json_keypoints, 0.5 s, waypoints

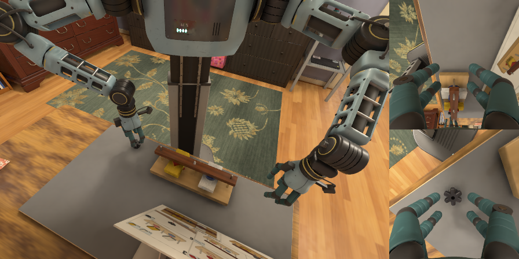R 218 -248 74, 0 0 -100, 86 51 0, 46, tips 19 -31 131, 19 31 131, -19 31 131, -19 -31 131. L 491 220 146, -12 -22 -97, 88 -47 0, 49, tips 19 32 131, 19 -32 131, -19 -32 131, -19 32 131. Base. Camera 720 -85 651, -68 11 -72, 8 99 8
{"right": {"points": [217.8, -248.5, 194.5, 189.5, -265.0, 74.5, 246.0, -231.9, 74.5], "thumb": [19.1, -31.1, 131.3], "index": [18.6, 30.7, 131.4], "middle": [-18.6, 31.1, 130.6], "ring": [-18.6, -30.7, 131.4]}, "left": {"points": [505.4, 246.7, 262.4, 521.0, 203.6, 146.3, 460.4, 235.8, 146.5], "thumb": [18.9, 32.4, 130.7], "index": [18.6, -32.5, 130.6], "middle": [-18.6, -32.0, 130.9], "ring": [-18.6, 32.1, 130.6]}, "base": [0.0, 0.0, 0.000]}

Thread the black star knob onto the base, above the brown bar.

{"right": {"points": [214.3, -248.2, 155.5, 186.9, -266.3, 35.4, 242.6, -231.0, 35.5], "index": [18.6, 30.6, 131.4], "middle": [-18.6, 32.0, 130.6], "ring": [-18.6, -30.6, 131.4]}, "left": {"points": [505.8, 246.8, 262.3, 521.5, 203.6, 146.2, 460.7, 235.9, 146.4], "thumb": [18.9, 33.0, 130.7], "index": [18.6, -32.7, 130.5], "middle": [-18.6, -31.8, 130.9], "ring": [-18.6, 32.7, 130.6]}}
